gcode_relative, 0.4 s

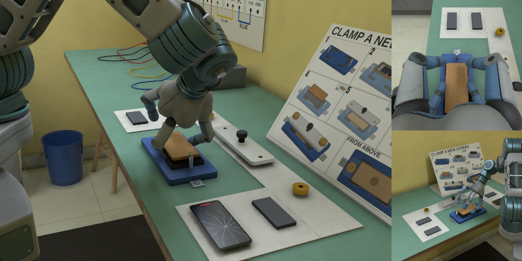R 482 -32 65, 29 60 -74, 41 -78 -47, 75, tips 0 -43 156, 39 0 155, 0 50 157, -50 0 157. Base. Camera -73 -592 387, 69 61 -39, 67 -74 2

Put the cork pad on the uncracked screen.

G91 G1 X-0.7 Y-1.2 Z-1.2 A0.0 B0.0 C0.0 S59.8
